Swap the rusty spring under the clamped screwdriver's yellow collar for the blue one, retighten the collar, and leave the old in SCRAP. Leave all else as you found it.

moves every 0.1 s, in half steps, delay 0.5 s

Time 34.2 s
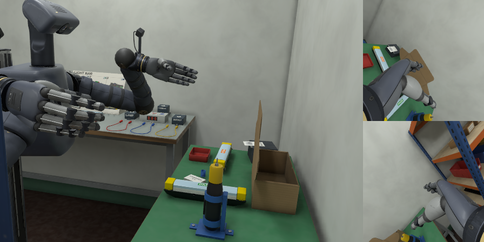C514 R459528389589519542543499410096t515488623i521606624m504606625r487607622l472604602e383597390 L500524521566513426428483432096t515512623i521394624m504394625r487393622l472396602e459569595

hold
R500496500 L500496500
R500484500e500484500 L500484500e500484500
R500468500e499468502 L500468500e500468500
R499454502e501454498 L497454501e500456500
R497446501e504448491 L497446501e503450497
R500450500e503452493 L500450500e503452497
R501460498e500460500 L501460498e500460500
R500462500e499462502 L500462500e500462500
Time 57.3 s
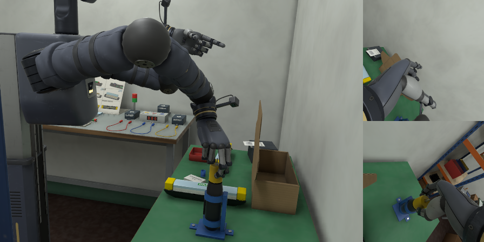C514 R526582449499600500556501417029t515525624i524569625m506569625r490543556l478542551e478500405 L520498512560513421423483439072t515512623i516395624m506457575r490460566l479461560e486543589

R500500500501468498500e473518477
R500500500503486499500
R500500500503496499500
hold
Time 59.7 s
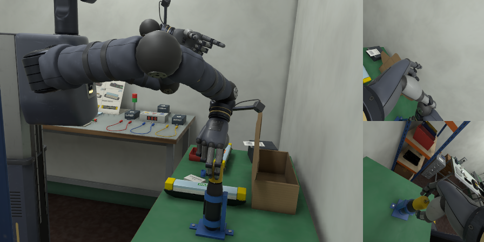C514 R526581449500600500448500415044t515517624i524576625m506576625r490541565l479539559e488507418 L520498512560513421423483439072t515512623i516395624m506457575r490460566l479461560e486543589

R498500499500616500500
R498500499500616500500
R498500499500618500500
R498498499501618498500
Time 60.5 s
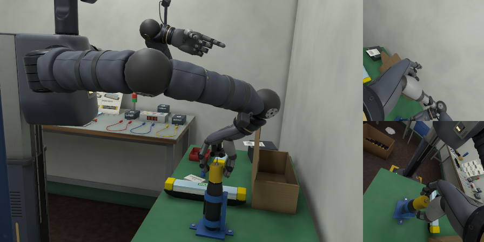C514 R526582449499600499419500558044t515517624i524576625m506576625r490540566l479539560e483515407 L520498511560514421423483439072t515512623i516395624m506457575r490460566l479461560e486543589

R497498503501596498500
R499498504501574498500
R499500504501552498500
R499500502501532498500
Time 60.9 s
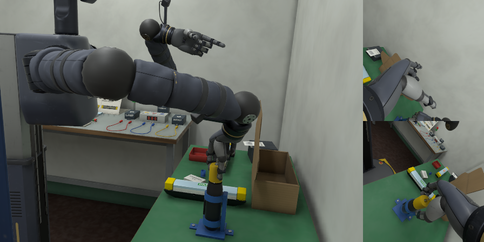C514 R526582448499600499504501600044t515517624i524576625m506576625r490540566l479539560e463514387 L520498511560514421423483439072t515512623i516395624m506457575r490460566l479461560e486543589

hold
hold
hold
Rt500505500i500496500m500495500
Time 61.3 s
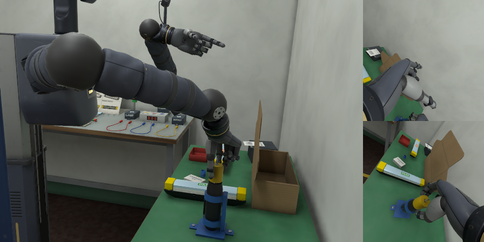C514 R526582449500600500557501582044t515517624i524576625m506576625r490540566l479539560e455508382 L520498512560513421423483439072t515512623i516395624m506457575r490460566l479461560e486543589

R499498502t500512500i500489500m500488500
Rt500506500i500494500m500495500
Rt501506499i499498500m500498499r500500499l500500499
R498500499501494503500t502515496i499496499m500495497r500500497l500500498
R500500500502484501500t502524493i498491498m500489496l501500497
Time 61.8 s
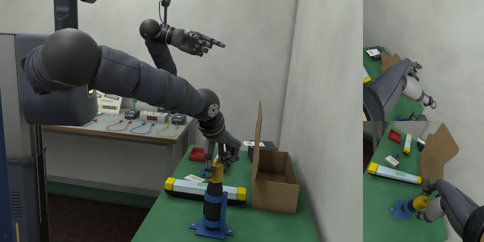C514 R526582449500600500562500579043t515518624i524575625m506575625r490540566l479539560e454508382 L520498511560514421423483439072t515512623i516395624m506457575r490460566l479461560e486543589

R500500500500460500500i499490497r500500497
R499498502498436499500t501524493i499487497m499487496r500500497l501501497
R499498502500414500500r500500497e541538520
R500500500502398501500r500500497l500500498
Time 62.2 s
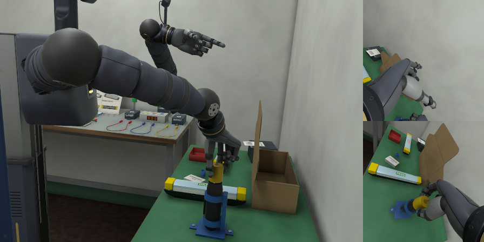C514 R525581449499600500560500580031t515524624i524570625m506570625r490540565l479539559e454508382 L520498511560514421423483439072t515512623i516395624m506457575r490460566l479461560e486543589

R500500500502386501500r500500497l500500498
R499500502500382500500
R499500502500380500500
R499500502500378500500i498489497r500501498l500501498e573494584
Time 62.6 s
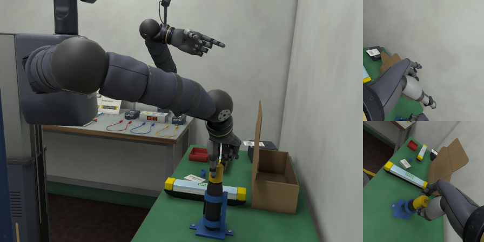C514 R526581449499600499521501598029t516525624i524569625m505569625r490540561l479540555e459513384 L520498511560514421423483439072t515512623i516395624m506457575r490460566l479461560e486543589

R497500501500378500500
R497500501498378499500
R497500501498380499500t500525492r499501499l500501499e537484564
R497500501498380499500e527470553
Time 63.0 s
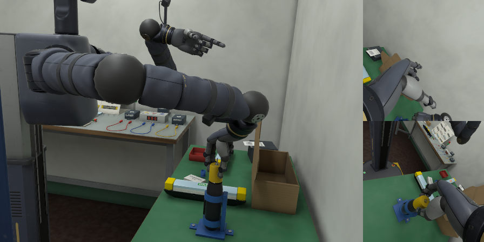C514 R526581449499600501440499580029t516525624i524568625m505569625r490540558l479540553e476517398 L520498511560514421423483439072t515512623i516395624m506457575r490460566l479461560e486543589

R498500499498378499500e516454543
R498500499498378499500t499525492m501490496r500502500
R498500499498378499500e495460507
R498500499501378498500
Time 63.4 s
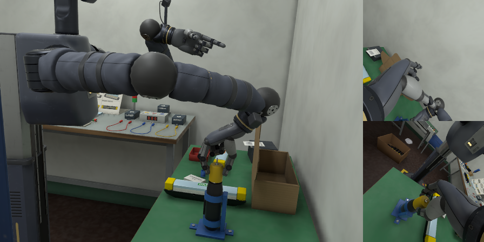C514 R526581449499600501400499503029t517525624i524569625m505568625r490541557l479541551e487515413 L520498511560514421423483439072t515512623i516395624m506457575r490460566l479461560e486543589

R499500497501378498500
R499500497501378498500t498524493m499488496r500500499
R499500497501378498500
R499500497501378498500
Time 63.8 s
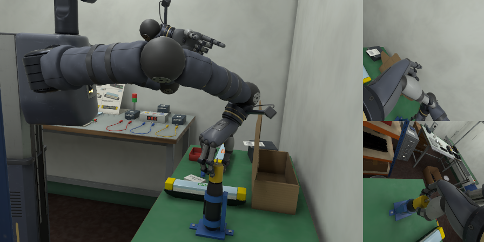C514 R526581449499600500435500424029t516525624i524569625m506569625r490543556l478541551e488507419 L520498512560514421423483439072t515512623i516395624m506457575r490460566l479461560e486543589

R499502497501378498500
R496502499501380498500e430514411
R496500499501390498500e424538408
R498500499503404499500
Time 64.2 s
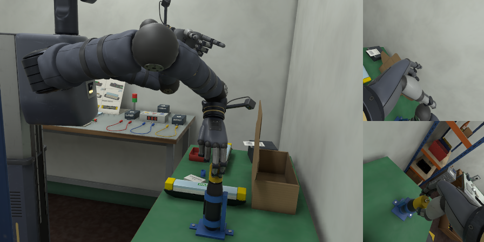C514 R526581449499600501519501402029t515525624i524569625m506569625r490543556l478541551e483502411 L520498512560513421423483439072t515512623i516395624m506457575r490460566l479461560e486543589

R499500497503426499500
R498500499501448496500
R498500499501472496500
hold
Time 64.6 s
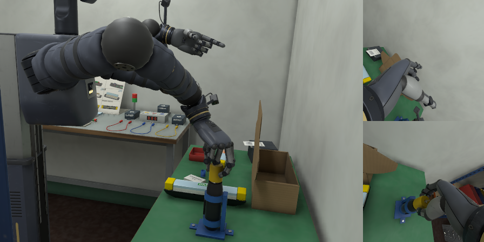C514 R526581449499600499587501450029t514525624i524569625m505569625r490543556l478541551e470504394 L520498512560513421423483439072t515512623i516395624m506457575r490460566l479461560e486543589

hold
hold
Rt500521494i499490498m501490497
R499500497500502500500t500509498i500496499m500496499
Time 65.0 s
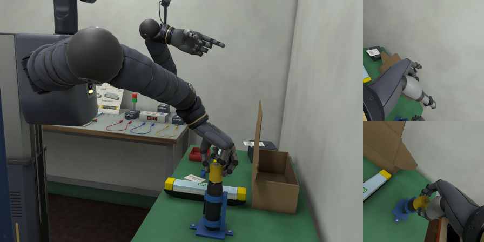C514 R526581449500600499599500488029t514525624i524569625m505569625r490543556l478541551e461507386 L520498512560513421423483439072t515512623i516395624m506457575r490460566l479461560e486543589

R499500497500512500500t500499500i500501500m499500500
R500500500500526500500t500498500i499502500m499502500
R500500500500550500500t500497500i499503500m500503500
R500500500500576500500t500496500i500503500m500504500
R499500502499598502500t500494500i500506500m500505500r500499504l500500502
R501500503499610502500t500496500i500504500m501504500l500499503
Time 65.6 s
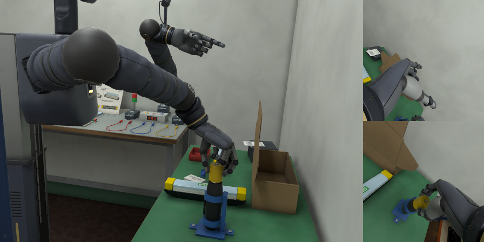C514 R526581449500600500599500487030t515524624i524569625m506570626r490543556l478541551e461507386 L520498512560514421423483439072t515512623i516395624m506457575r490460566l479461560e486543589

R501500503498616499500r500498507l501498506
R499500502498618499500l500499504e559512574
R499500502499618502500r500500504e547492572
R500500500499618502500r500500502l500500502e536478568
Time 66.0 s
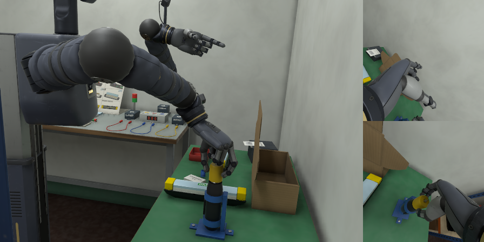C514 R525581449500600500589500454036t515521624i524572625m505573626r490543556l478541551e468507392 L520498511560514421423483439072t515512623i516395624m506457575r490460566l479461560e486543589

R500498500498618499500r500500502
R500498500498618499500e519512533
R500500500499618502500r500500502l500500502e511508521
R500500500500616500500
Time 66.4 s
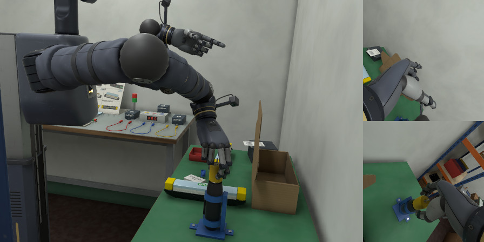C514 R525581449500600501514501401044t514517624i524576625m506577626r490541563l478540556e484507411 L520498512560514421423483439072t515512623i516395624m506457575r490460566l479461560e486543589

R498500499500616500500l501500501e497516486
R498500499500618500500
R501500498500618500500
R499500497500616500500
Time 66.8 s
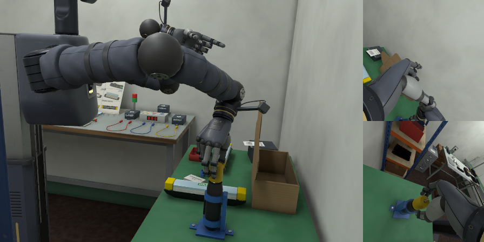C514 R526581449500600500432500427044t514517624i524576625m506577626r490541565l478540558e489507419 L520498512560514421423483439072t515512623i516395624m506457575r490460566l479461560e486543589

R498500499500616500500
R498500499501618498500
R498498499501618498500
R498498499501618498500
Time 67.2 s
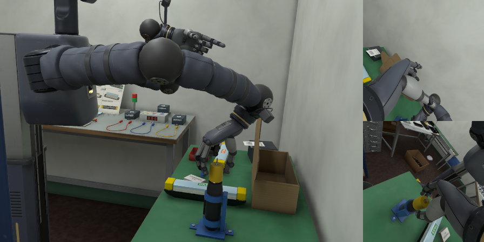C514 R526581449500600500400500506044t514517624i524576625m506577626r490541566l479540559e486511414 L520498512560514421423483439072t515512623i516395624m506457575r490460566l479461560e486543589

R498500499500616500500
R497498501501614498500
R497498503499604497500
R499498504499588497500e448484469
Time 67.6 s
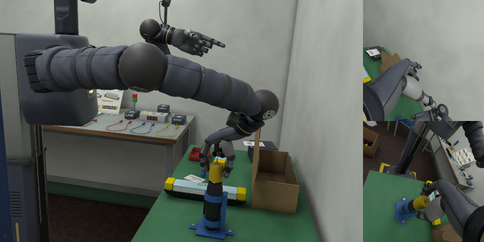C514 R526581449499600499440500580044t514517624i524576625m506577626r490541566l479540559e475512397 L520498511560514421423483439072t515512623i516395624m506457575r490460566l479461560e486543589

R499498504501564498500
R499498502501544498500e477500487
R499500502500524500500
hold
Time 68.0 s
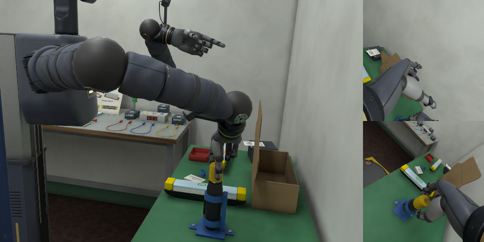C514 R526582448498600500512501599044t514517624i524576625m506577626r490541566l479540559e462510386 L520498511560514421423483439072t515512623i516395624m506457575r490460566l479461560e486543589

hold
hold
hold
R500498500501500498500t501504500i500496500m500495500
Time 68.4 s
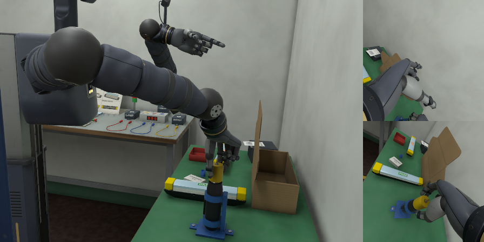C514 R526581449500600500561500579044t514517624i524576625m506577626r490541566l479540559e454508382 L520498512560514421423483439072t515512623i516395624m506457575r490460566l479461560e486543589

Rt501512500i500488500m500488500
R498498499t501506499i500497500m500497499r500500499
R498498499500496500500t500501500i500498500m500497500r500499500
R500498500500492500500t500507499i499496499m500495498r500500499
R500498500500484500500t501516496i499490498m500489497r500500497l500500498
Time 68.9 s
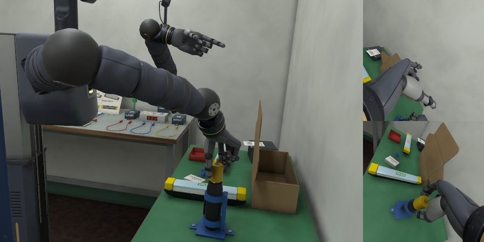C514 R526581449499600500562500579044t514517624i524576625m506577626r490541566l479540559e454508381 L520498512560514421423483439072t515512623i516395624m506457575r490460566l479461560e486543589

R500500500500462500500t502526492i498486496m499486495
R500500500500438500500r500500497l500500497
R500500500500416500500i498486496m499486495r500500497e541534520
R500500500500400500500r500500497l501501498
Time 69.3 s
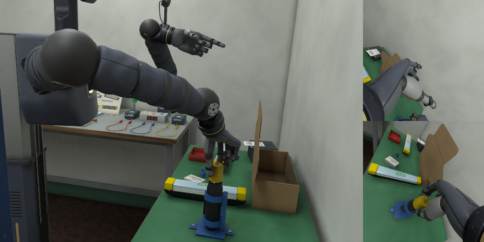C514 R525581449500600500560500580034t515522624i524571626m506571626r490540566l479540559e454508381 L520498511560514421423483439072t515512623i516395624m506457575r490460566l479461560e486543589

R500500500500390500500r500500497l501501498
R499500502500384500500
R497500501500380500500t500524492r500500497l500500498
R498500499498378499500e573496582
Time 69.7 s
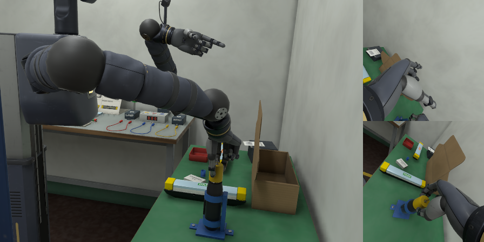C514 R526581449500600500530500595029t516525624i523569625m505569625r490540563l479540557e459513384 L520498511560514421423483439072t515512623i516395624m506457575r490460566l479461560e486543589

R498500499498378499500i499487497r500501498l500500498e563484582
R498500499498380499500
R498500499498380499500t499525492i499488497m501488496r499501499l500501498
R498500499498378499500e528478554
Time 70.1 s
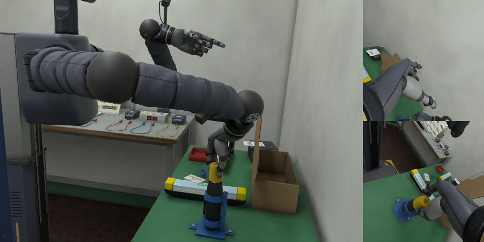C514 R526581449500600500461500592029t517525624i523569625m505568625r490540560l479541554e471516393 L520498511560514421423483439072t515512623i516395624m506457575r490460566l479461560e486543589

R500500500496378499500t498525492r499501499e516458543
R498500499496378499500e507450531
R498500499499378497500
R498500499499378497500e490462494
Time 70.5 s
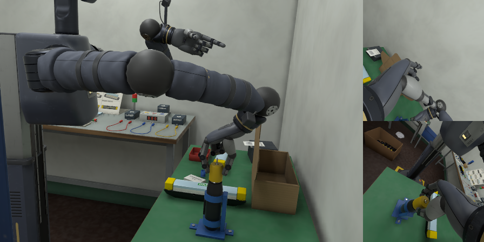C514 R526581449500600501401500516029t517524624i524568625m505568625r491541557l479541552e486515412 L520498512560514421423483439072t515512623i516395624m506457575r490460566l479461560e486543589

R499500497499378497500
R498502499498378499500
R498500499500378500500
R498500499501378498500
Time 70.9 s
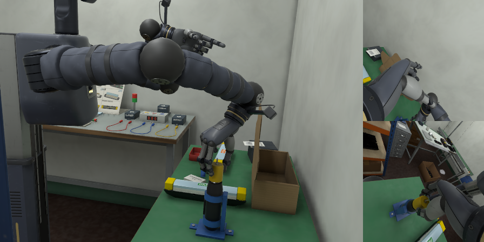C514 R526581449500600501426500433029t516524624i524568625m507568625r490542556l478541551e488506419 L520498512560514421423483439072t515512623i516395624m506457575r490460566l479461560e486543589

R498502499501378498500e441498419
R498502499501378498500e428524403
R498502499503388499500e421534405
R498502499503404499500
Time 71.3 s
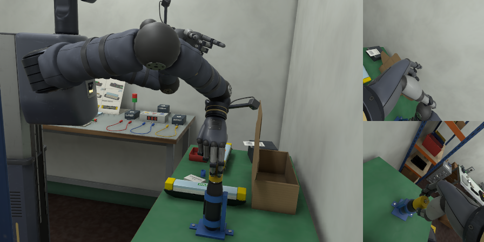C514 R526581449499600500506500400029t515524624i524568625m507568626r490542556l478541551e483500412 L520498512560513421423483439072t515512623i516395624m506457575r490460566l479461560e486543589

R498500499501426498500e439528442
R498500499501446498500
R498502499503468499500e471520476
hold
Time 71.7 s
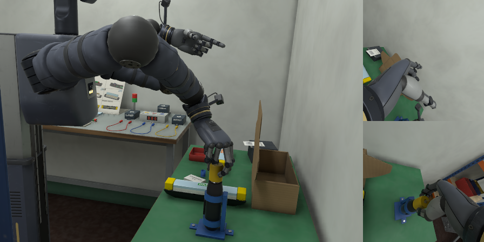C514 R526581449499600500581500441029t515524624i524568625m507568626r490542556l478541551e470503394 L520498512560513421423483439072t515512623i516395624m506457575r490460566l479461560e486543589

hold
hold
R498500499t500523493i499489497m499489495r500501499
R498500499500502500500t500510498i499495499m500495498
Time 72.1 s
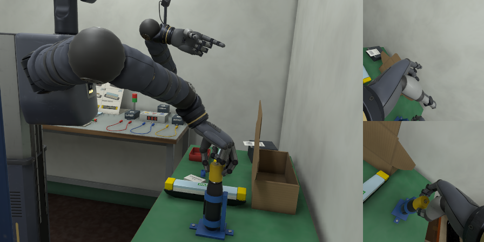C514 R526581449500600499599500486029t515524624i524568625m507568626r490542556l478541551e461508386 L520498512560513421423483439072t515512623i516395624m506457575r490460566l479461560e486543589

R498500499500512500500t500499500i500501500m501500500r500499500
R498500499500526500500t500498500i500502500m500501500r500499500
R498500499500550500500t500497500i500503500m500502500
R500500500500574500500t500496500i499503500m500503500
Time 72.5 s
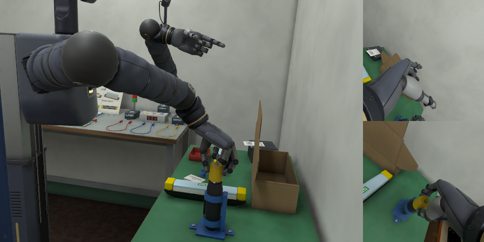C514 R526581449500600500599500489029t515524624i524568625m506569626r490542556l478541551e460508385 L520498512560513421423483439072t515512623i516395624m506457575r490460566l479461560e486543589

R501500503500596500500t500495500i499506500m500507500r500500503l500500502
R501500503500612500500i500504500m500505500r500499503l500499503e577494579
R501500503499618502500r500499507l501498506
R501498503499618502500l500499504e559506574
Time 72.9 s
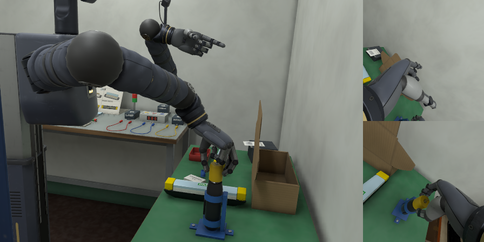C514 R525581449500600500597500475034t515522624i525571625m507571626r490542556l478541551e462508387 L520498511560514421423483439072t515512623i516395624m506457575r490460566l479461560e486543589

R499500502499618502500l500500503e548488575
R500498500500618500500r500500502l500500502e537482566
R500498500500618500500r500500502e527486553
R500498500500616500500r500500502e518496537
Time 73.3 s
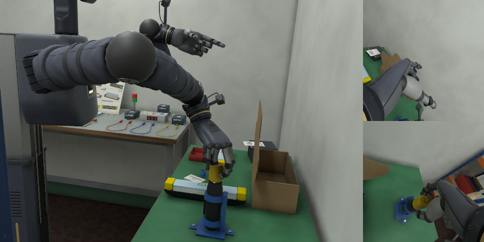C514 R526581449501600501554500416044t515517624i524576625m507576626r490541559l478541553e476507399 L520498511560514421423483439072t515512623i516395624m506457575r490460566l479461560e486543589

R500498500500616500500l500500501
R500500500502616501500
R501500498502618501500
R499502497500618500500l501500501
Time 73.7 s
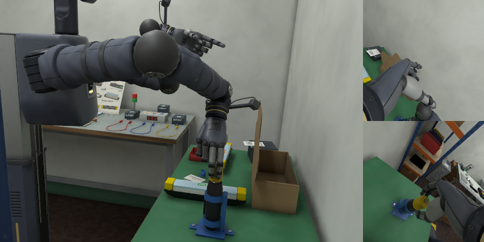C514 R525581449500600501470501405044t515517624i524576625m507577626r490540564l478540557e486506414 L520498512560514421423483439072t515512623i516395624m506457575r490460566l479461560e486543589

R498500499500616500500e477512455
R498500499502616501500l501499501
R498498499502618501500
R498500499500618500500
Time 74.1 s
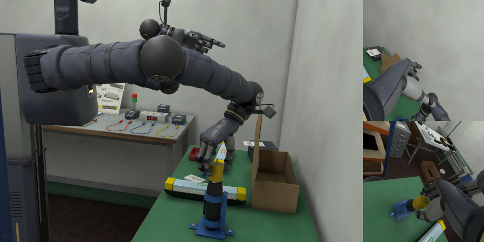C514 R526581449501600500404501473044t515517624i524576625m507577626r490540566l478540559e488510417 L520498512560514421423483439072t515512623i516395624m506457575r490460566l479461560e486543589

R498498499500616500500
R498498499501616498500
R497500501501618498500
R497500501501616498500
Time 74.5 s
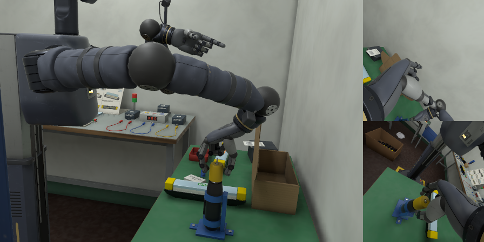C514 R526581449500600500418500557044t515517624i524576625m507577626r490540566l479539560e481512405 L520498512560514421423483439072t515512623i516395624m506457575r490460566l479461560e486543589

R497498501501602498500
R499498504501586498500e448488469
R499498504501566498500
R499500504501546498500e477500487
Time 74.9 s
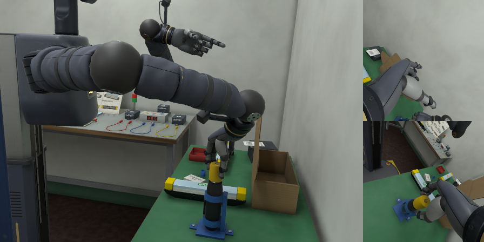C514 R526581448499600499491501600044t515517624i524576625m507577626r490540566l479539560e466511389 L520498511560514421423483439072t515512623i516395624m506457575r490460566l479461560e486543589

R499500502500524500500
hold
R500498500500500500500
hold
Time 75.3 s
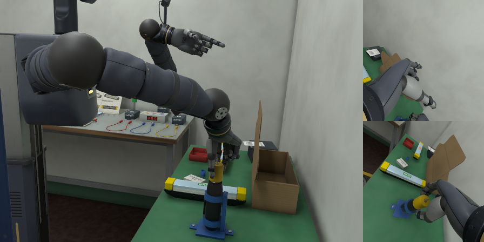C514 R526581449500600500553500585044t515517624i524576625m507577626r490540566l479539560e455508382 L520498511560514421423483439072t515512623i516395624m506457575r490460566l479461560e486543589

hold
hold
Rt500508501i499491500m500491500
R500502500t500512501i499488500m500488500
Rt500508500i500495500m500492500
